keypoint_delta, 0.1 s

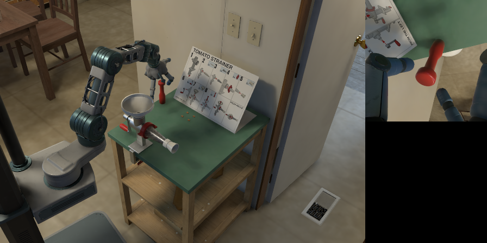R -108 1102 1583, 15 91 39, -93 0 37, 61, tips 0 -40 157, 124 0 138, 0 40 158, -124 0 138. Base. Camera 2031, 0 66 75, 100 0 0

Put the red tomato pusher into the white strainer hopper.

R502511505504500499496500502t500500500i500500500m500501500r500500500 B500500500
